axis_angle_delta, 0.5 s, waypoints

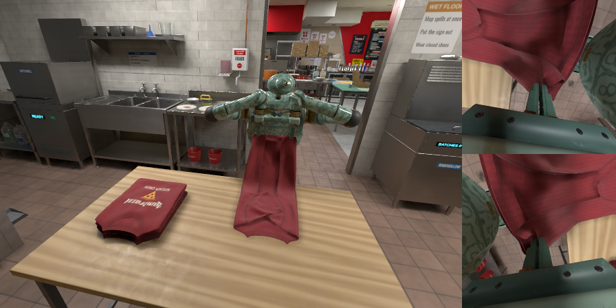R 366 -96 1046, -4 0 -100, 100 0 -4, 4. L 367 92 1048, -4 0 -100, -100 0 4, 4. Base. Camera 1523 -36 1467, -88 -17 -43, -20 98 2

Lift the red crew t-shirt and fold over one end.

right position: 4.0 -0.1 2.1; rotation: -0.01 1.00 0.00 2.5; gripper: 0.4
left position: 4.0 0.1 2.0; rotation: -0.01 1.00 0.00 2.5; gripper: 0.0
base: 0.1 0.0 0.0
